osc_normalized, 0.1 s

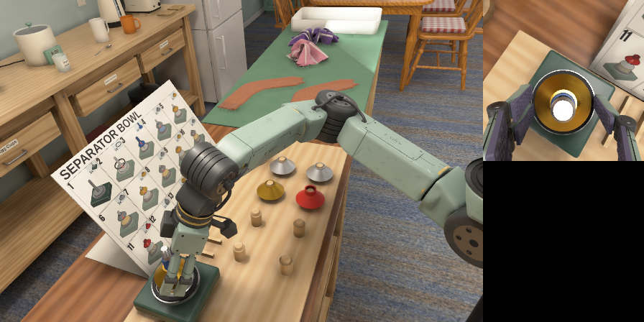R 748 236 91, 36 23 -91, 53 -85 0, 76. Base. Camera 418 532 648, 37 -70 -61, -91 -40 -9

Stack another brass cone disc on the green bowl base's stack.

[0.000, 0.000, 0.000, 0.000, 0.000, 0.000, -0.36, 0.000, 0.000, 0.000]
